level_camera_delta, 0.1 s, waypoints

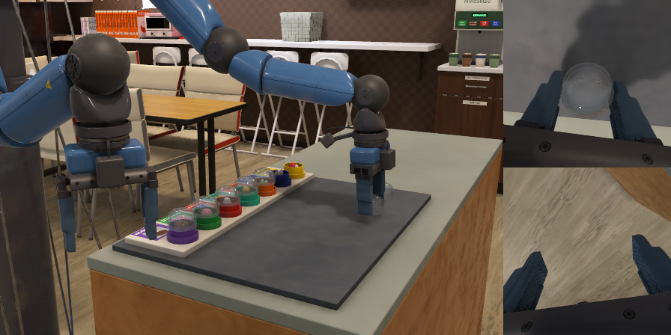R -188 287 701, 0 100 0, 93 0 38, 94. L 240 383 1086, 6 100 -4, 55 0 83, 52. Base. Camera 1226, 0 27 96, 100 1 0

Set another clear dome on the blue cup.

R499500501500499499500 L467465536499500500498 B499501500
